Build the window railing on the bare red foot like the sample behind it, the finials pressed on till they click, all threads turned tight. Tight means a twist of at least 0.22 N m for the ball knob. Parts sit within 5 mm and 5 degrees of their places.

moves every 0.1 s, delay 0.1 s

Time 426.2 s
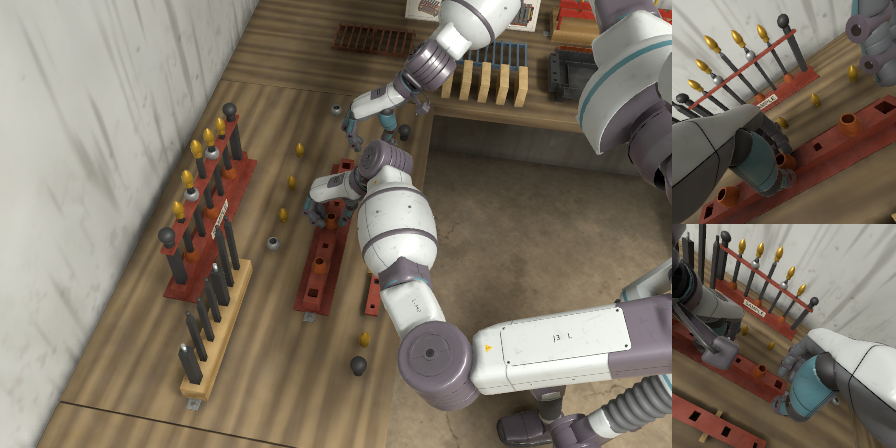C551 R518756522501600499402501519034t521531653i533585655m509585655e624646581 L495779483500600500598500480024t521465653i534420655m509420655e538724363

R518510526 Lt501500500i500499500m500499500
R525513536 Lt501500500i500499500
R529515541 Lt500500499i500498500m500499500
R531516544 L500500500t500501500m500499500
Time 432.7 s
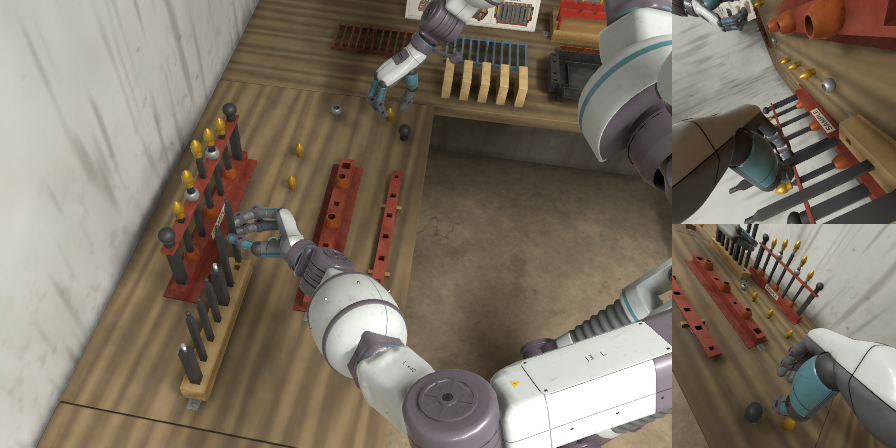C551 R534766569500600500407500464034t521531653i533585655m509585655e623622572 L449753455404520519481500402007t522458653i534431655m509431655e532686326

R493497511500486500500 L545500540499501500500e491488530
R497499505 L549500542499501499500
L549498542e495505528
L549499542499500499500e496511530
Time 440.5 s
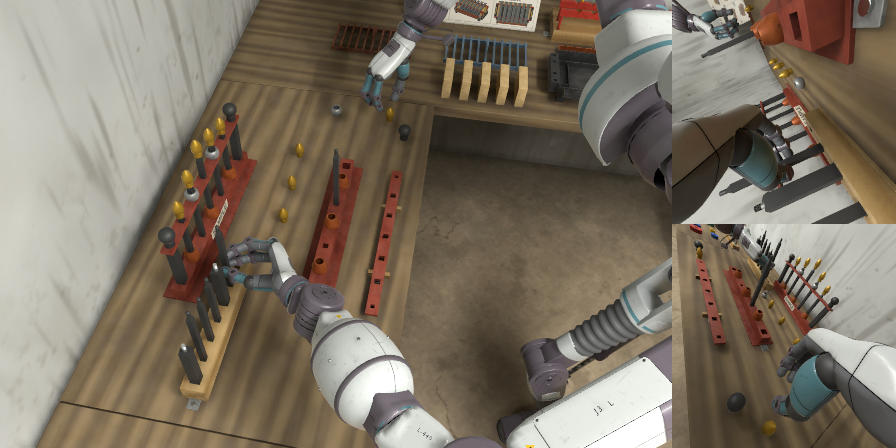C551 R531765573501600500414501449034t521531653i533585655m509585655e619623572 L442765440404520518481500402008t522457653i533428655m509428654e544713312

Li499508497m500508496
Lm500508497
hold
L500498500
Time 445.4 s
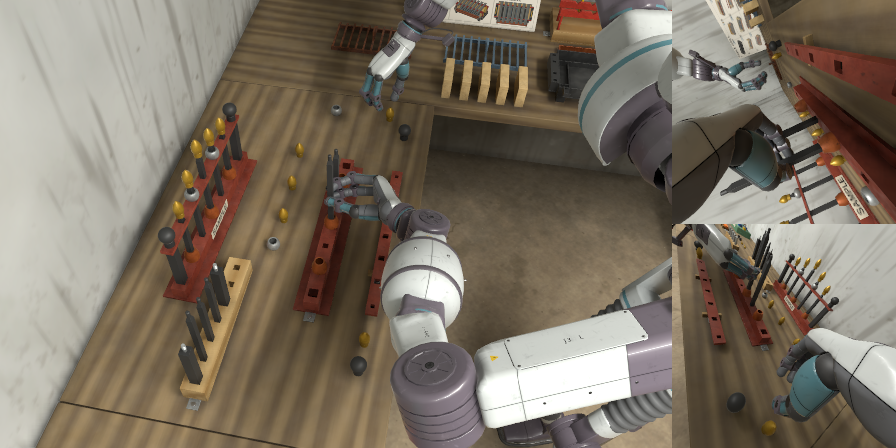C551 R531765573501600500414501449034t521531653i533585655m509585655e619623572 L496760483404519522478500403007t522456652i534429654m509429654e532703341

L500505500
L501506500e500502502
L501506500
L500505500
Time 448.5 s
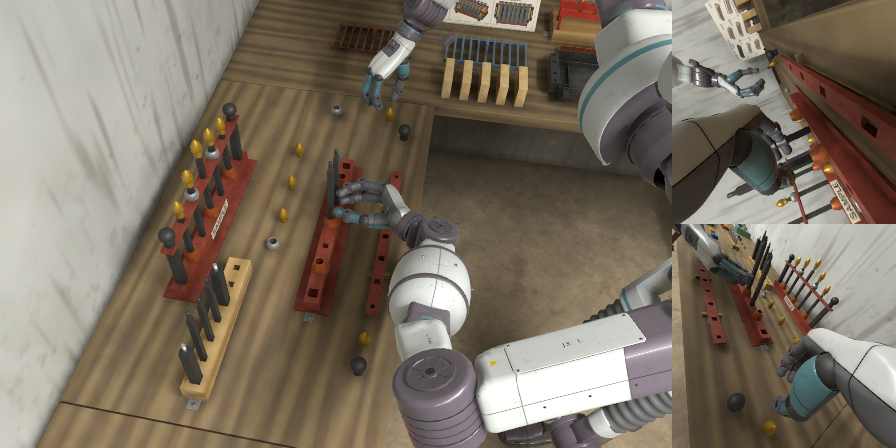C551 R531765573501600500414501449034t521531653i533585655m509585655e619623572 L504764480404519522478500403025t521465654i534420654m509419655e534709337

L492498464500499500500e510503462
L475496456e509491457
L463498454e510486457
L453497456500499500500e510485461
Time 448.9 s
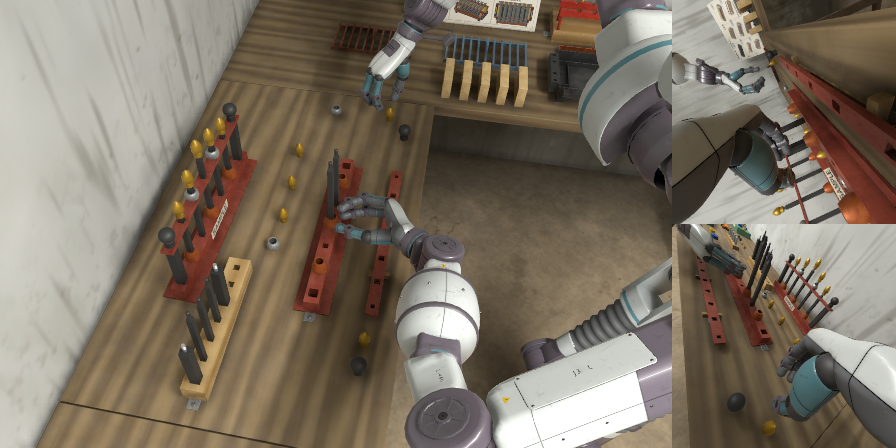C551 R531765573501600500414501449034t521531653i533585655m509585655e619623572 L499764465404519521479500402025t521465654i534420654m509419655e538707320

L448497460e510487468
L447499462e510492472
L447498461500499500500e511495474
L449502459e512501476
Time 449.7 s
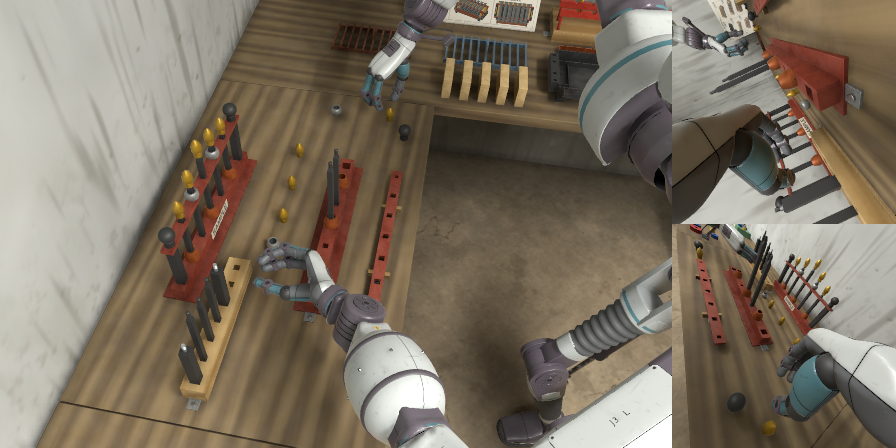C551 R531765573500600500414501449034t521531653i533585655m509585655e619623572 L458764433404519519480500402025t521465654i534420654m509419655e547707301

L469502495499499500500e497507509
L475500503e495506513
L479501505e496509513
L484499503e497507510
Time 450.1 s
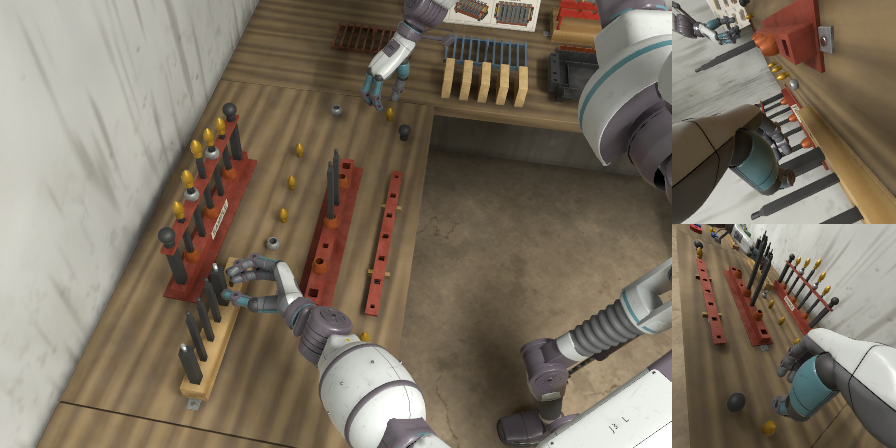C551 R531765573501600500414501449034t521531653i533585655m509585655e619623572 L443765429404519519481499402025t521465654i534420654m509419655e547713304

L493500502e498503505
Le499500501
L501500500
hold
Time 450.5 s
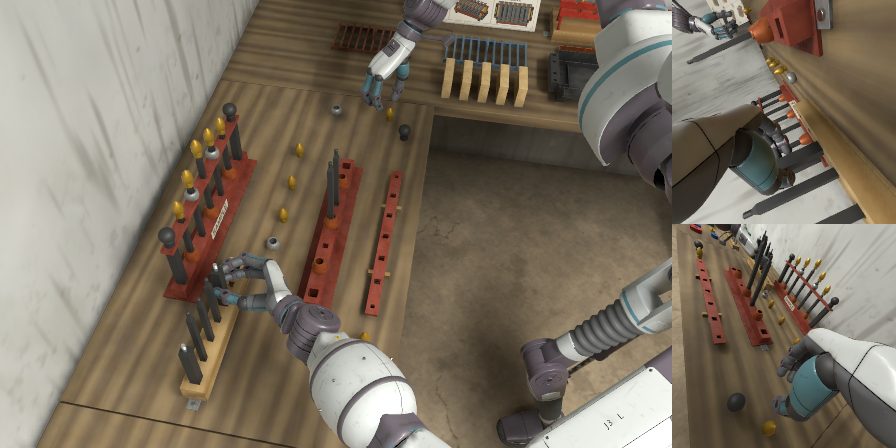C551 R531765573501600500414501449034t521531653i533585655m509585655e619623572 L440765429404519518481499402025t521465654i534420654m509419655e547714306

Lt500495500i500503500m500504500
Lt500494500i500504500m500506500
Lt500494500i500505500
Lt500500499i500505500m500502500
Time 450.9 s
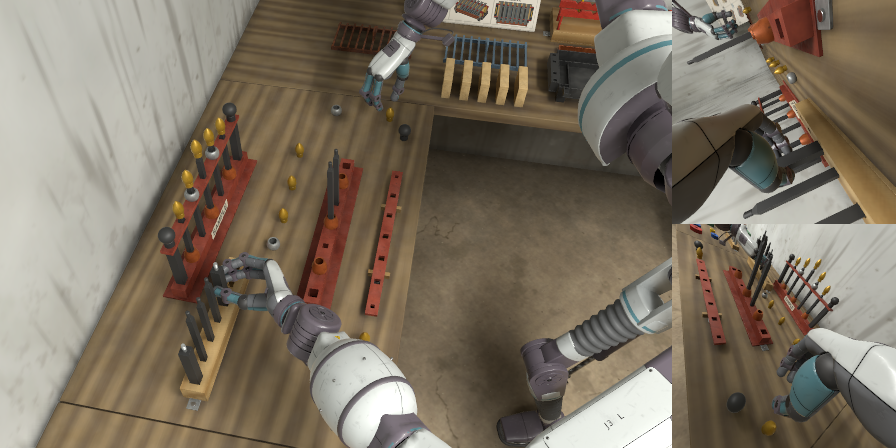C551 R531765573501600500414501449034t521531653i533585655m509585655e619623572 L440765429404519518481499402018t521461654i534423655m510423655e547714305

Lt500498499i499500500
Lt501490497i499502499m499505498
Lt502481495i499505498m499508497
Lt502478493i499509497m499510495
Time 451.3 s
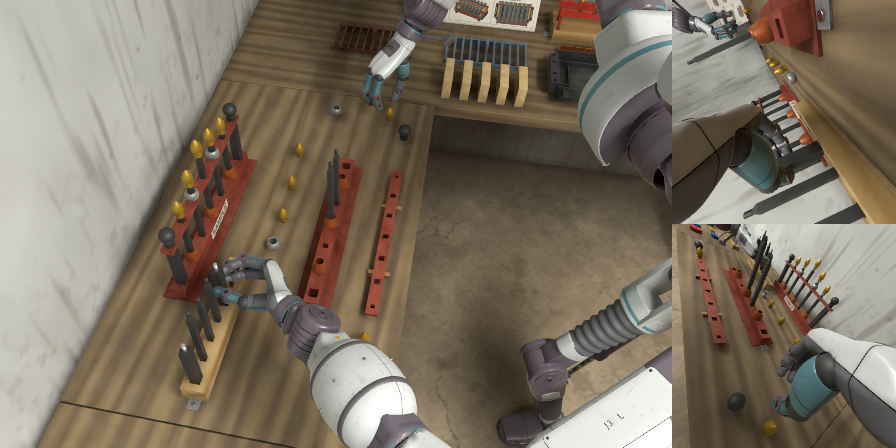C551 R531765573501600500414501449034t521531653i533585655m509585655e619623572 L440765429404519518481499402016t521460653i533424655m509424655e547714305

hold
Lt502480494i499510497m499511495
hold
hold
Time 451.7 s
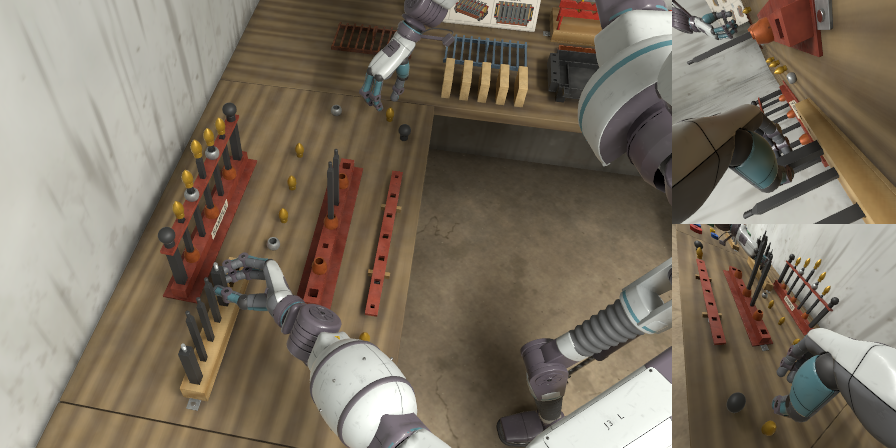C551 R531765573501600500414501449034t521531653i533585655m509585655e619623572 L440765429404519518481499402014t522459653i534424654m509424654e547713306

L500486500e496484498
L500472500e492468496
L500462501e490461496
L504467505e490463498
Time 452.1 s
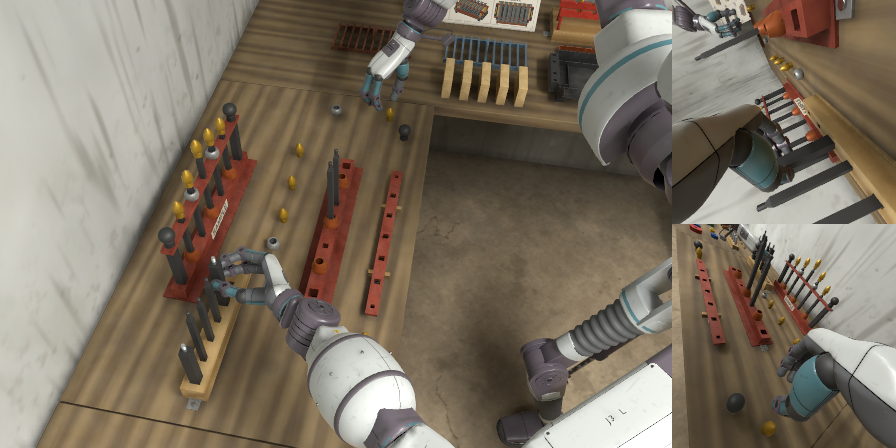C551 R531765573501600500414501449034t521531653i533585655m509585655e619623572 L440757429404519518481499402014t522459653i534424655m509424654e544703304

L510468516e487461506
L516469529500501500500e484457515
L523470541e482456525
L528471548t500481494i498510497e481456532
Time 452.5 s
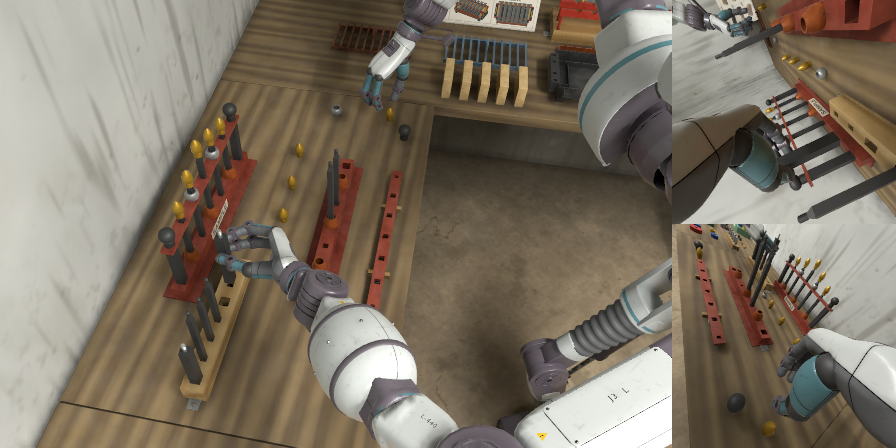C551 R531765573501600500414501449034t521531653i533585655m509585655e619623572 L446744440404519519480499402014t522459653i534424655m509424654e538687310

L531472553499501499500e482458537
L532473552e484461540
L531471552e487463541
L533474551500501500500e489468544
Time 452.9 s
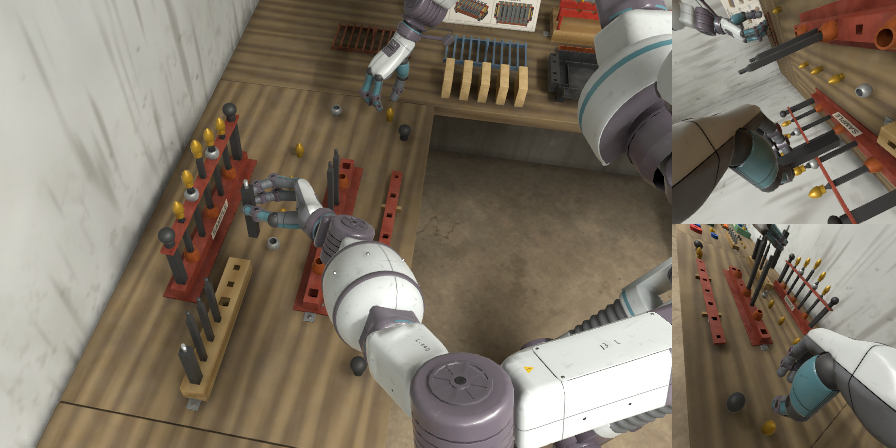C551 R531765573501600500414501449034t521531653i533585655m509585655e619623572 L459733462404520520480498402014t523459653i534424655m509424654e532670326

L534476552e491472546
L535481553499501500500e493476547
L536488554e494485551
L537496554500501500500t499481493m500510496
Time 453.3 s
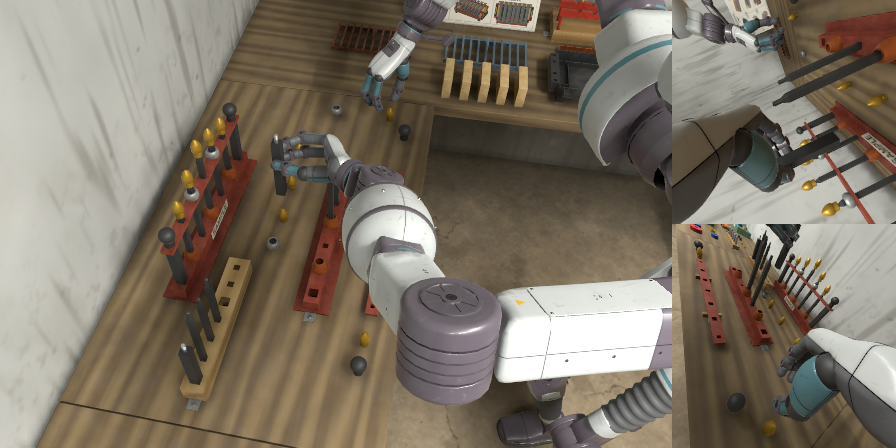C551 R531765573501600500414501449034t521531653i533585655m509585655e619622572 L473725485404520520479497402014t522459653i534424655m509424654e528660346

L538506553e495527541
L537512552e496558534
L536519549e500578530
L534523546e507588530
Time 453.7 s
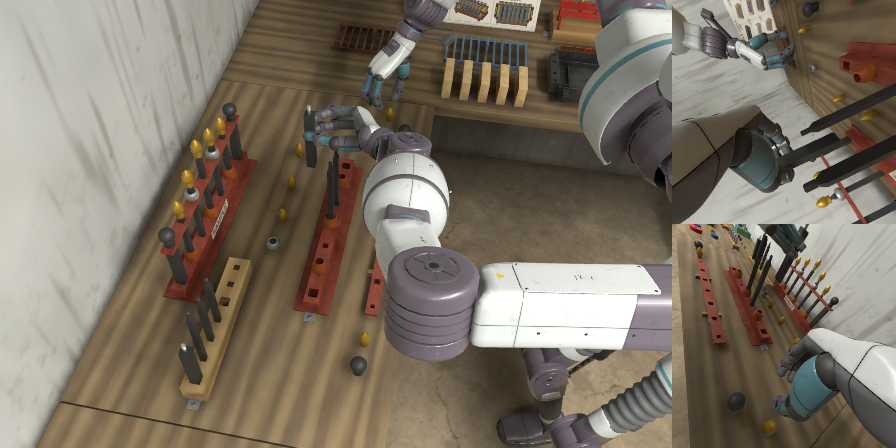C551 R531765573501600500414501449034t521531653i533585655m509585655e619623572 L489730507404521521478498402014t522459653i534424655m510424655e527680362

L531526543e514585531
L528530541e516565534
L525534537e519557533
L523537532e527566527
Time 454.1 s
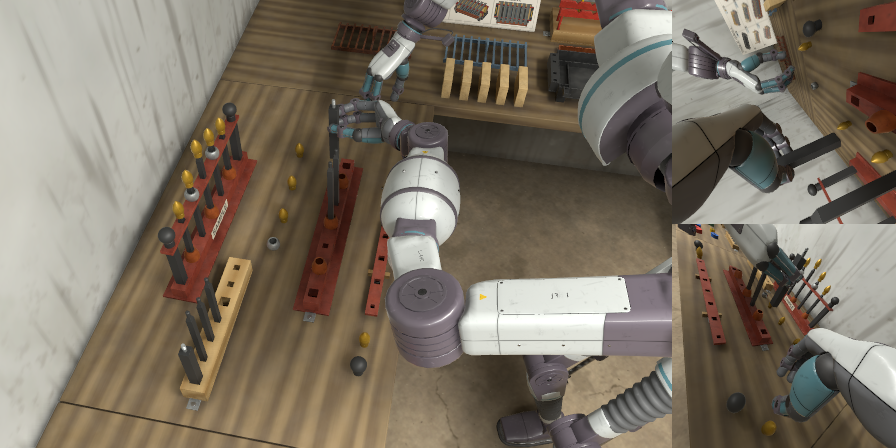C551 R531765573501600500414501449034t521531653i533585655m509585655e619622572 L501742525404521521478497402014t522459653i534424655m510424655e533709377

L517537522e530568517
L509530511t498481494e527554508
L503519503e517533501
L501507500e507513499
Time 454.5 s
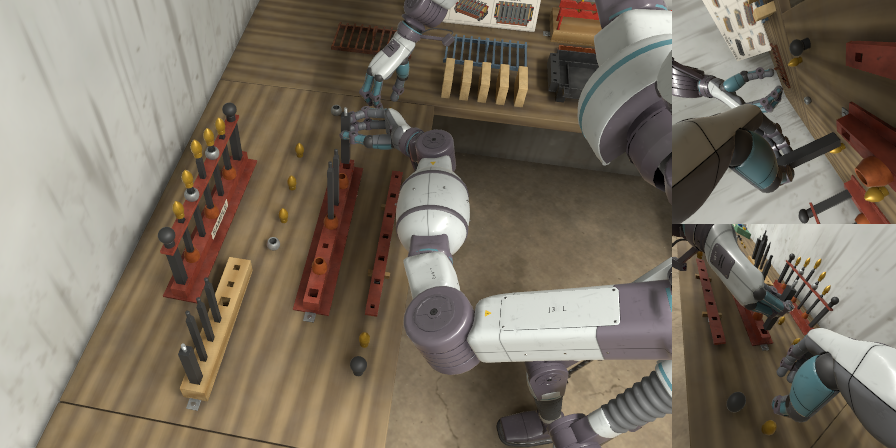C551 R531765573501600500414501449034t521531653i533585655m509585655e619623572 L505755531404521521478497402015t522459653i534424655m510424655e544732382

hold
hold
hold
L501500499501500500500
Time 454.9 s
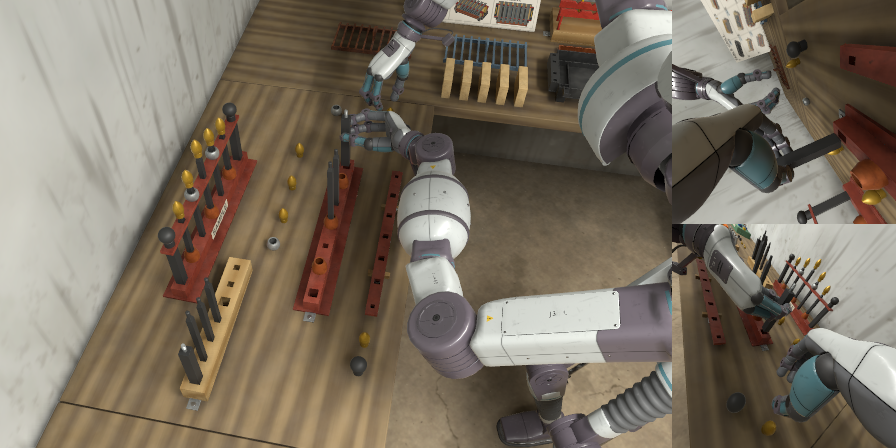C551 R531765573501600500414501449034t521531653i533585655m509585655e619623572 L505756531404520521478498403015t522459653i534424655m510424655e544733381

L502501498503499500500e510518498
L502502498503498500500e515524498
L502504499e513521499
L500503500501500501500e510515500
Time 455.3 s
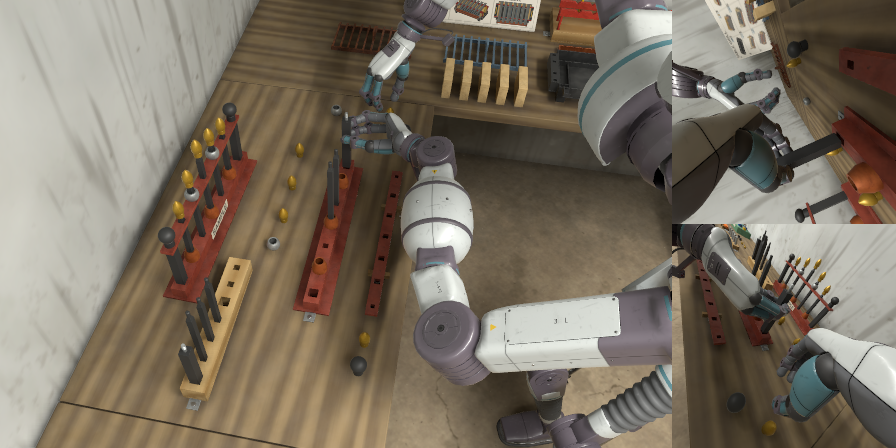C551 R531765573501600500414501449034t521531653i533585655m509585655e619623572 L506756530404520520480501402015t522459653i534424655m510424655e549740381

L500506500e510514500
L500504500e510513500
L501504500e510513501
L501504500e508510501
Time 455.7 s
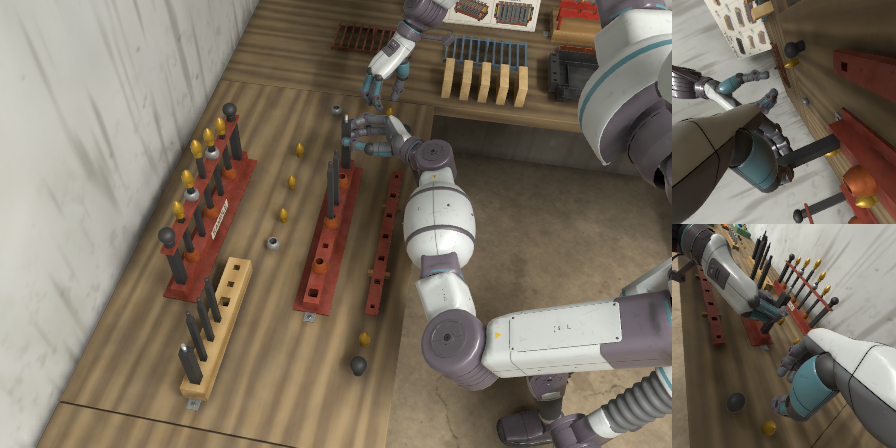C551 R531765573501600500414501449034t521531653i533585655m509585655e619623572 L506759531404520520479501402015t522459653i534424655m510424655e553746381

L501504500e505506500
L500504500e502503500
L500505500
L501504500
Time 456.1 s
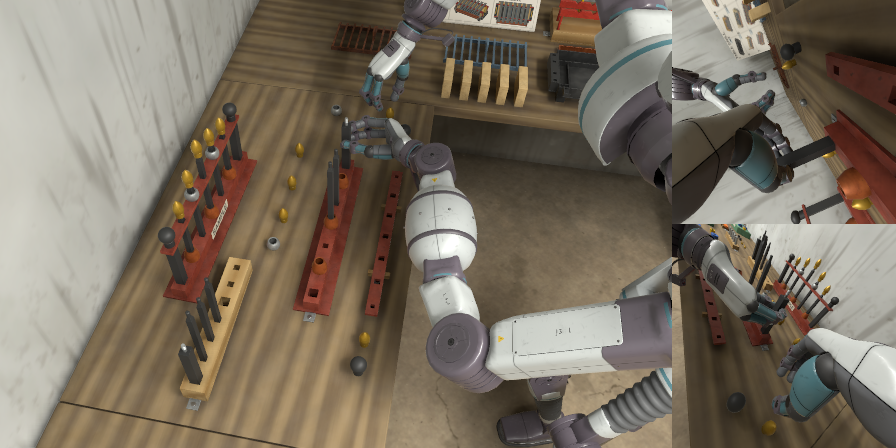C551 R531765573501600500414501449034t521531653i533585655m509585655e619623572 L506761531404519521479501402015t522459653i534424655m510424655e555748381

L501504499
L500504499
L500504500e507508501
L500504500e511512502
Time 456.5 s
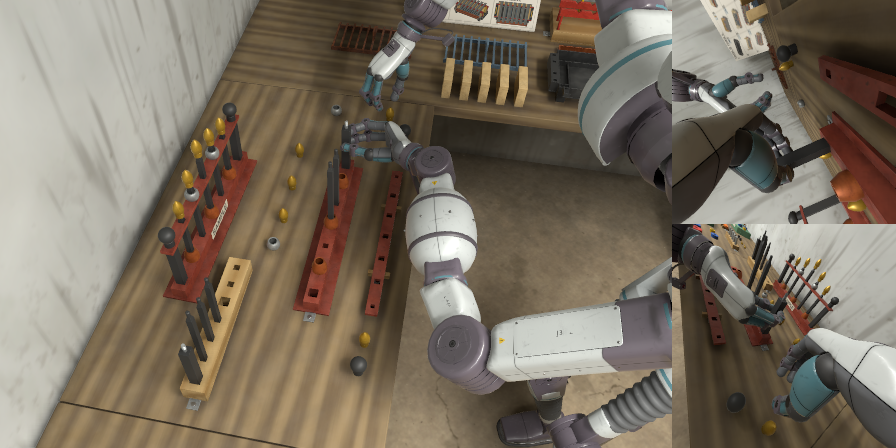C551 R531765573501600500414501449034t521531653i533585655m509585655e619623572 L506763531404519521479501402014t522459653i534424655m510424655e556750381

L501505500e512513501
L501503500e508509501
hold
hold
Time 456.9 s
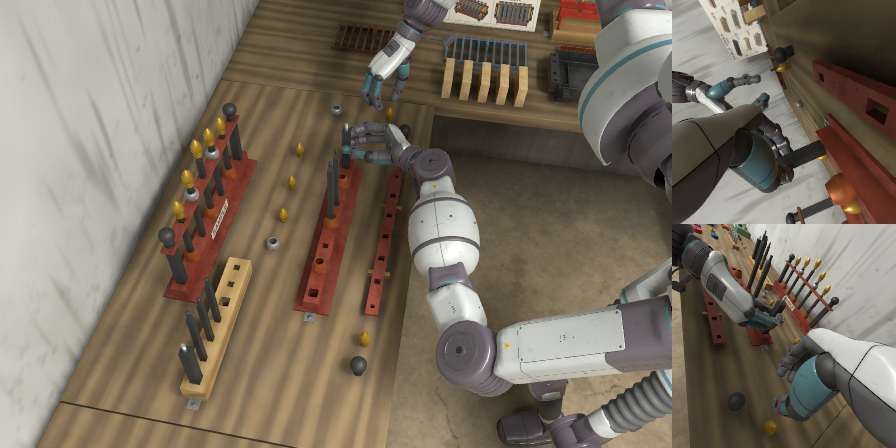C551 R531765573501600500414501449034t521531653i533585655m509585655e619623572 L506765531404519521479501402014t521459653i534424655m510424655e560754381

Lt499482495m499510496
L500500500t499492498i499504499m499505499
Lt500500499i500499500m500500501
Lt500501500m500499500
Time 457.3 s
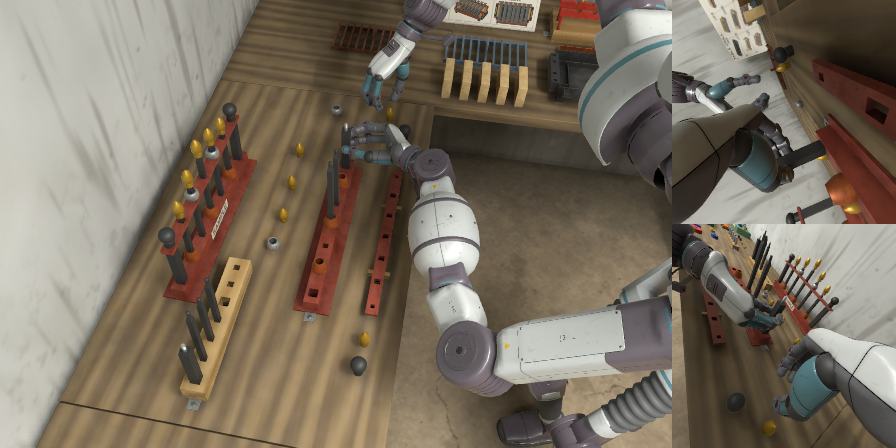C551 R531765573501600500414501449034t521531653i533585655m509585655e619623572 L506765531404519521479501402016t521460653i534424655m510424655e560754381

Li500499500
Li500499500m500499499
Lt500501500i500498500m500498500
Lt500503500i500497500m500496500
Lt500503499m500497500
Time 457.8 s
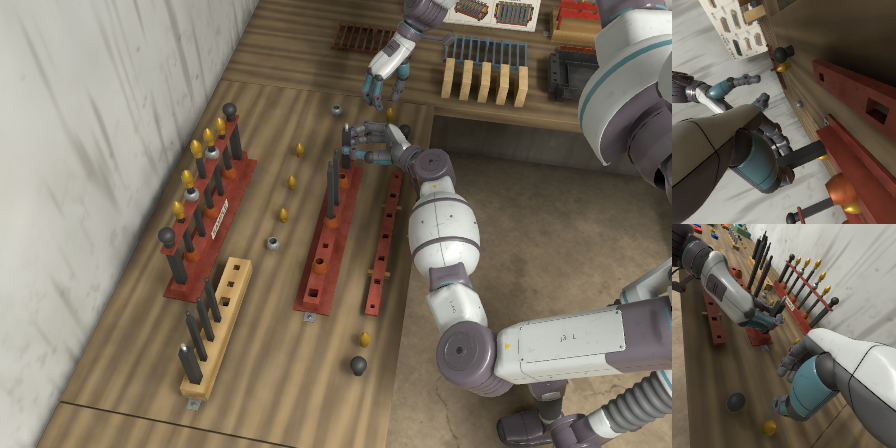C551 R531765573501600500414501449034t521531653i533585655m509585655e619623572 L506765531404519521479501402020t521462653i534422655m510421655e560754381

hold
Lt500501500
hold
Lm499500500
hold
L501500499
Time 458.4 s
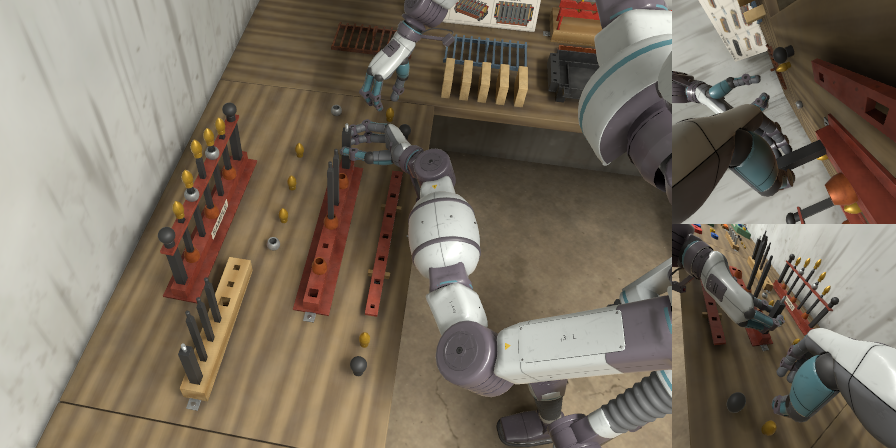C551 R531765573501600500414501449034t521531653i533585655m509585655e619623572 L506765531404519521479501402025t521465653i534420655m509419655e560754381

L509500498
L520500496
L523500490
L519499482
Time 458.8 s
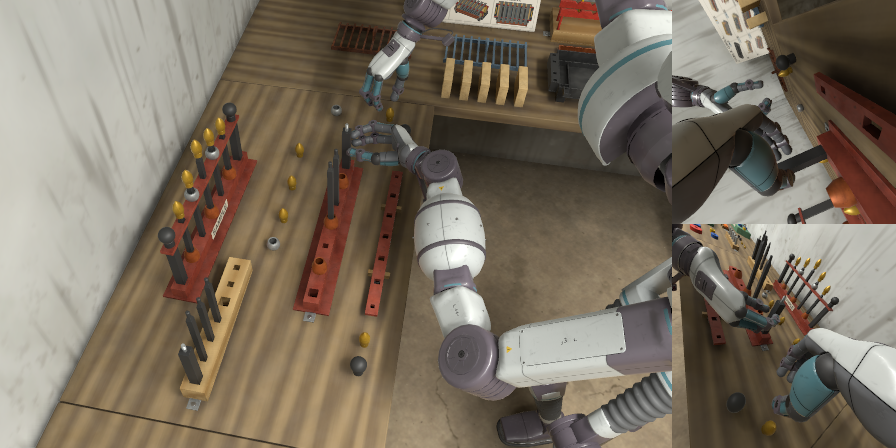C551 R531765573501600500414501449034t521531653i533585655m509585655e619623572 L513765529404519521479501402025t521465653i534420655m509419655e562756379

L510499468e498504470
L502499454e495501455
L495499442e495500444
L490498436500499500500e497498438
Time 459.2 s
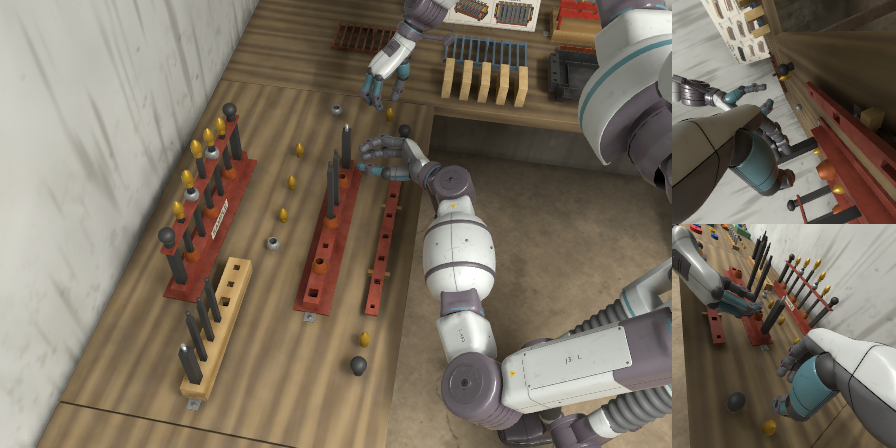C551 R531765573500600500414500449034t521531653i533585655m509585655e619623572 L515765511404520521479501402025t521465653i534420655m509419655e561757361

L487498435e499494436
L485498435e501490436
L481499436
L476499437
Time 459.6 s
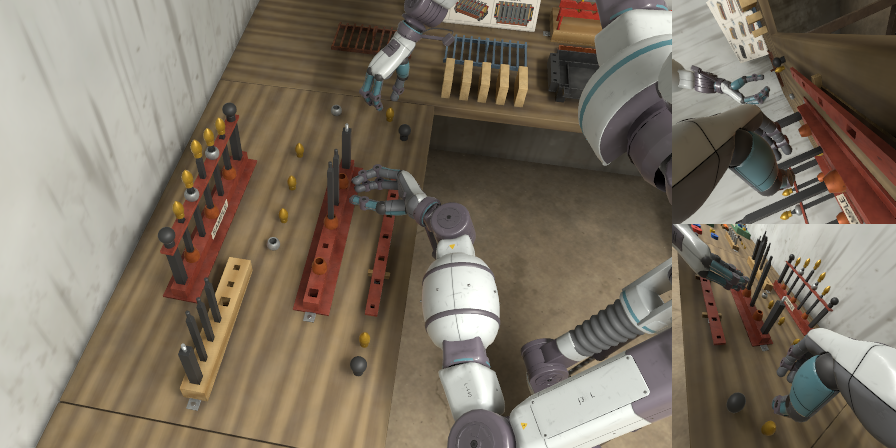C551 R531765573500600500414500449034t521531653i533585655m509585655e619623572 L509764484404520520479501402025t521465653i534420655m509419655e561754334

L470498440
L465498444e503477449
L459497448499499501500
L454497452
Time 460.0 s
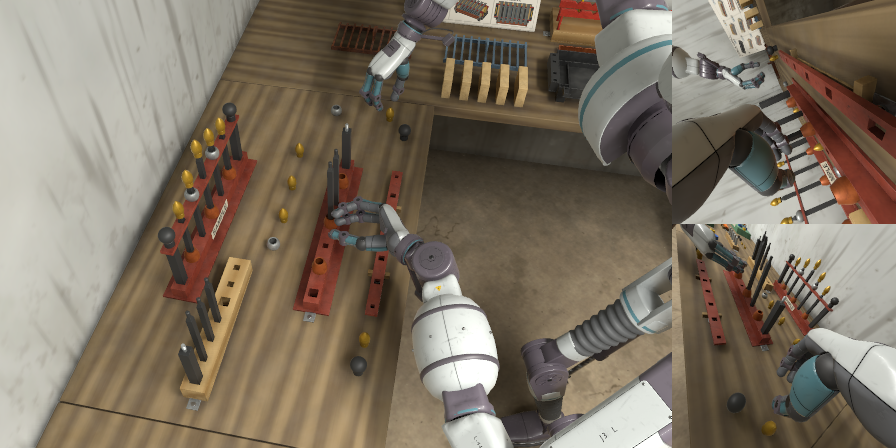C551 R531765573500600500414500449034t521531653i533585655m509585655e619623572 L497763462404520520480501402025t521465653i534420655m509419655e563748317

L452498455
L451498456
L451500455
L453503453
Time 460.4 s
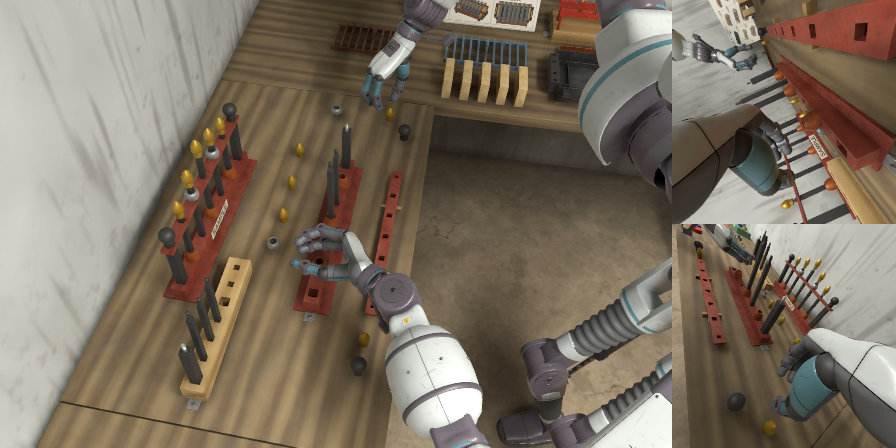C551 R531765573500600500414501449034t521531653i533585655m509585655e619623572 L474762441404519519480500402025t521465653i534420655m509419655e563737300

L454504452
L455506452499499500500
L457506460
L458504470
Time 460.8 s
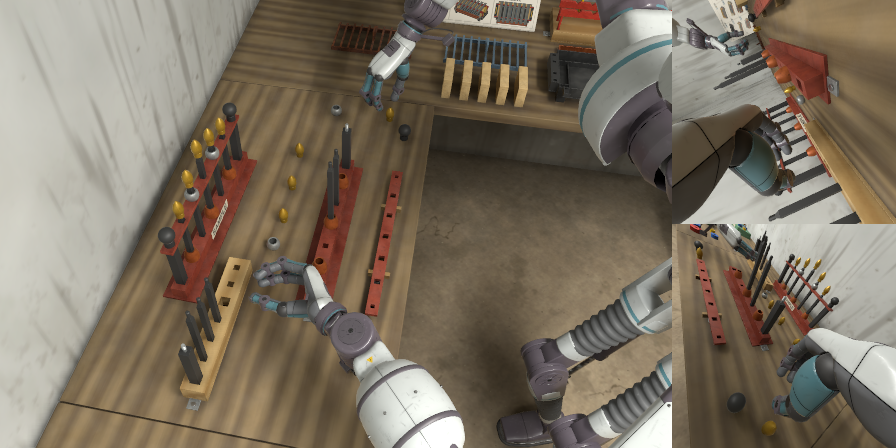C551 R531765573500600500414501449034t521531653i533585655m509585655e619623572 L455764421404519519481499402025t521465653i534420655m509419655e565731293

L464503484
L470502496
L476501503
L478500504
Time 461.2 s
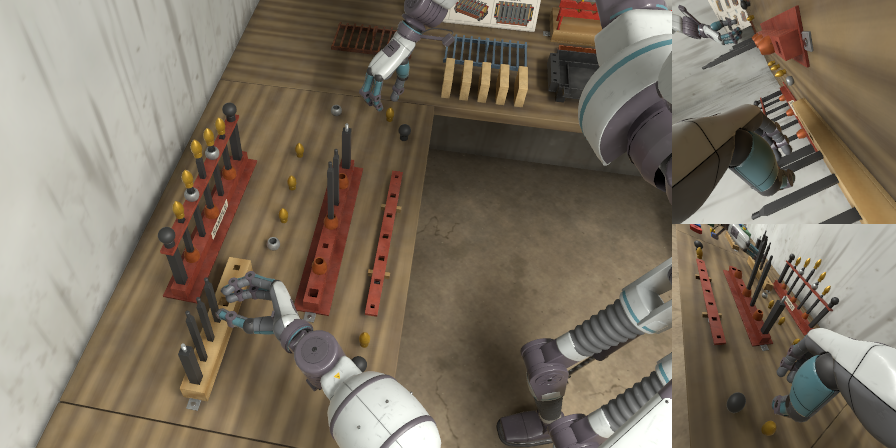C551 R531765573501600500414501449034t521531653i533585655m509585655e619623572 L442765417404519519481499402025t521465653i534420655m509419655e560729298

L485499503
L493500502
L499500501
hold
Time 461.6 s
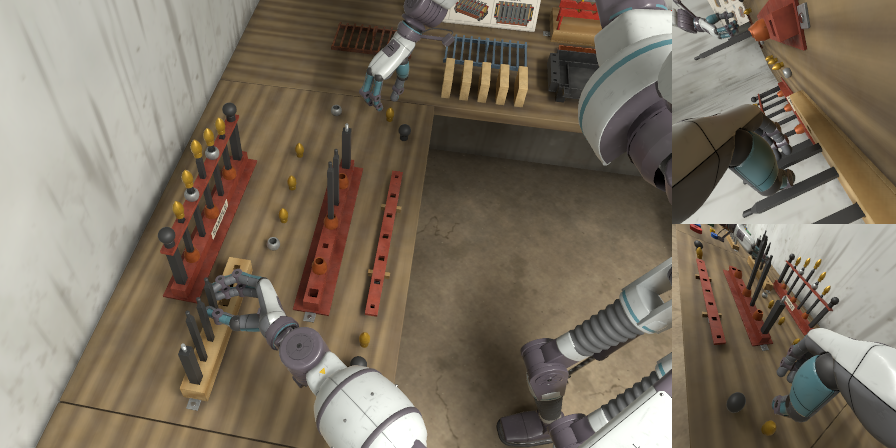C551 R531765573501600500414501449034t521531653i533585655m509585655e619623572 L438765418404519519481499402025t521465653i534420655m509419655e558729300

Li500501500m500501500
Lt500496500i500505500m500505500
Lt500495500i500506500m500506500
Lt500495500i500506500m500506500
Lt500496500i499506500m500506500
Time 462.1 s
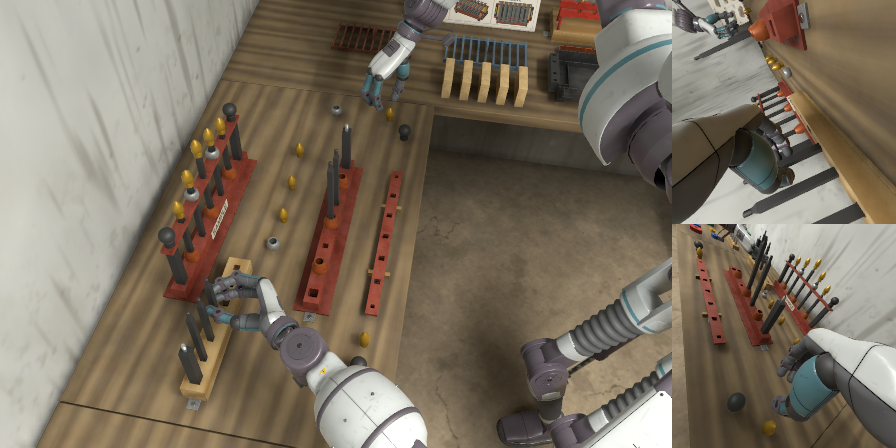C551 R531765573501600500414501449034t521531653i533585655m509585655e619623572 L438765418404519518481499402015t521461653i534425655m509425655e558729300

Lt500496500i500506500m500506500
Lt500496500i500506499m500506499
Lt500501500i500501499m500506499
Lt500495499i499503499m500502499
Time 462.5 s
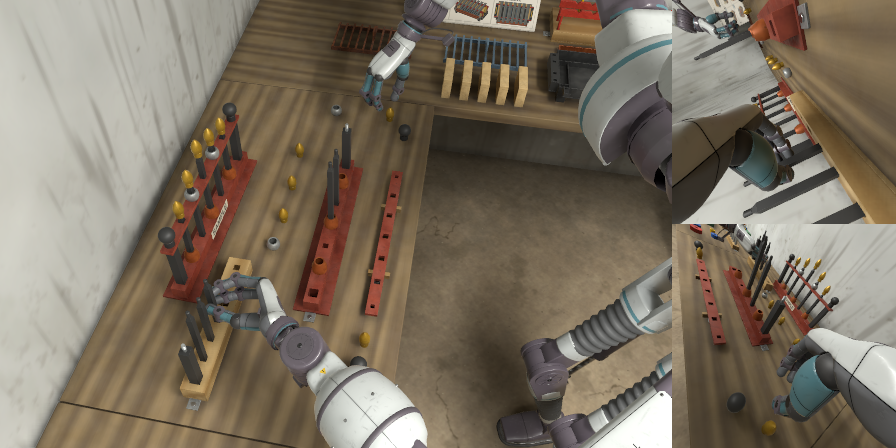C551 R531765573501600500414501449034t521531653i533585655m509585655e619623572 L438765418404519518481499402009t521459654i534430655m509430655e558729300

Lt501488496i498506498m500504497
Lt502481494i498508497m499506496
Li498508497
Li499509497m499508497
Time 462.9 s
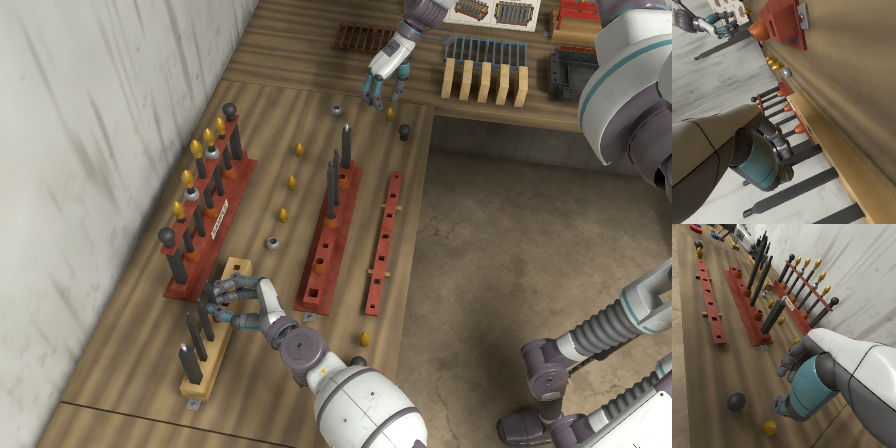C551 R531765573501600500414501449034t521531653i533585655m509585655e619623572 L438765418404519518481499402007t521457653i533430655m509430654e558729300

hold
hold
L500498500i498509497
L500486500
L501473500
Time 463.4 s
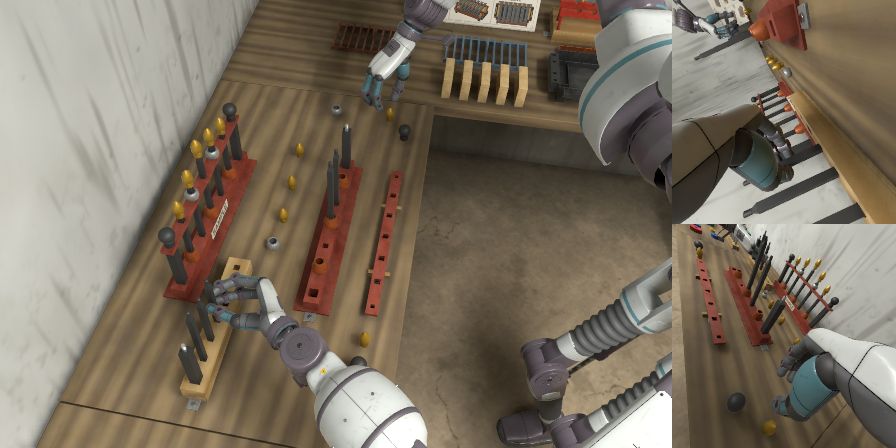C551 R531765573501600500414501449034t521531653i533585655m509585655e619623572 L438765418404520518481499402007t522457653i534430655m509430655e558727300

L502466501
L503470504
L509473514
L515476526
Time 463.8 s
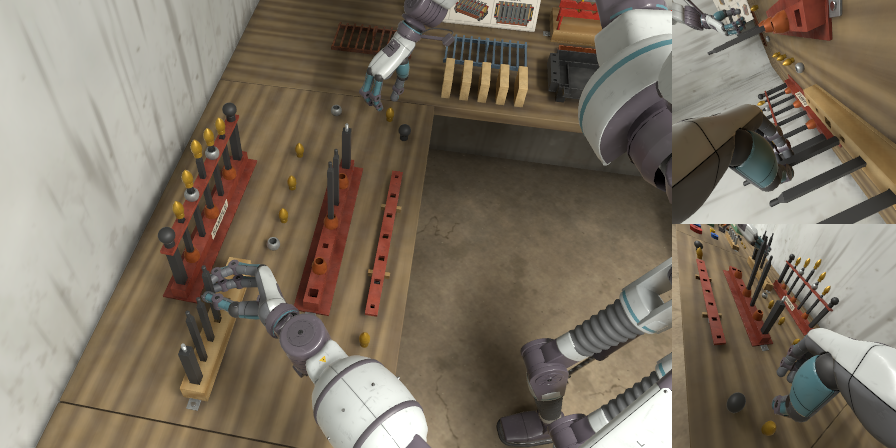C551 R531765573501600500414501449034t521531653i533585655m509585655e619623572 L439752419404519518481499402007t522458653i534430655m509431655e554716297

L523477540500501499500e484479511
L528476548e481479517
L531475552499501500500
L532476552
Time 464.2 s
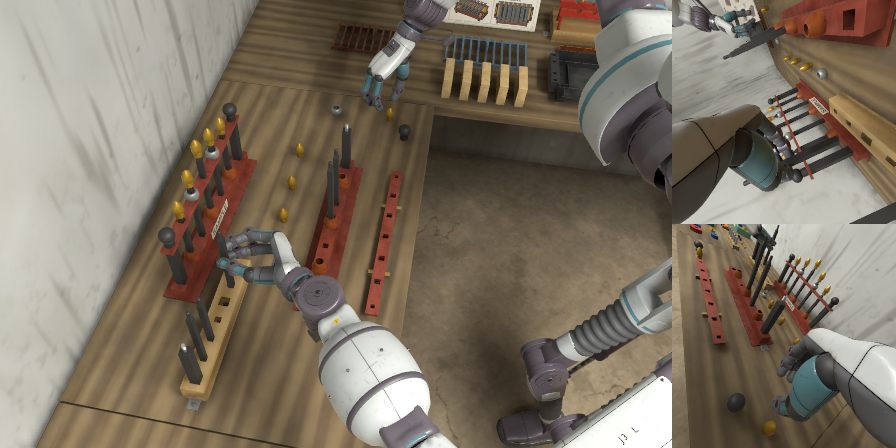C551 R531765573501600500414501449034t521531653i533585655m509585655e619623572 L449742437404520519480499402007t522458653i534430655m509431655e547709303

L531474552499501499500
L531474551
L531474551500501499500
L532479552
